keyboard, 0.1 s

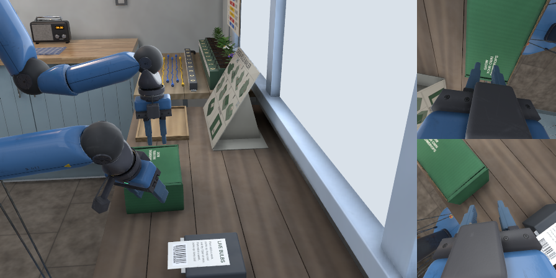R -132 472 762, 26 80 54, 92 -3 -40, 49. L -148 456 1019, 4 100 0, -99 4 -12, 28. Base. Camera 1447, 0 41 91, 100 1 0

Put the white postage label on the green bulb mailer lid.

R> d2 s16 i3 e7 x20 L> d1 r1
